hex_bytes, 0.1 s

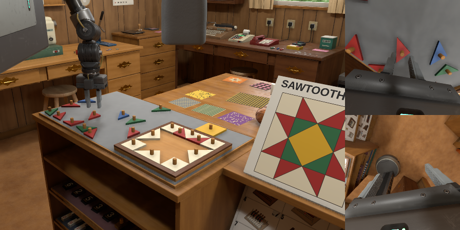R 3 16 222, 0 100 0, 3 0 -100, 110. L -312 453 1242, 0 100 0, 99 0 -11, 32. Base. Camera 1318, 0 37 93, 100 0 0

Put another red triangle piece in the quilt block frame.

8008008008008008000008017FE874800800800B4B800800800
